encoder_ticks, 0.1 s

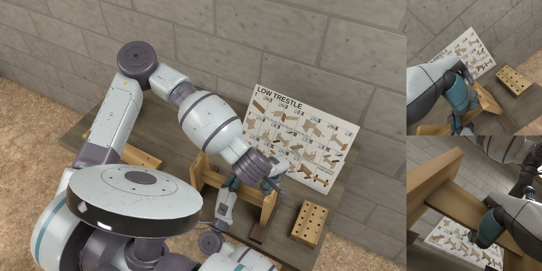R joints 55 35 -80 123 95 82 -88, 584 -1 101, 98 0 -18, 18 0 98, 24, tips 22 29 149, 30 80 151, 6 66 151. L joints 139 16 -102 127 65 -83 105, 545 -143 228, 1 1 -100, -99 15 -1, 7, tips 24 -39 133, 26 -78 135, 9 -54 93. Torso joints 408. Base. Camera -73 -300 1222, 53 36 -77, 51 -86 -4
2677,2446,1140,3447,3124,2976,1045,24,22,29,149,30,80,151,6,66,151,3634,2234,893,3490,2789,1105,3247,7,24,-39,133,26,-78,135,9,-54,93,408,0,0,2048

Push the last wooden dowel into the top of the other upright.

2678,2448,1139,3448,3124,2974,1041,9,25,72,134,30,66,148,7,58,148,3621,2239,890,3492,2774,1116,3248,7,24,-39,133,26,-79,135,9,-54,93,408,0,0,2048
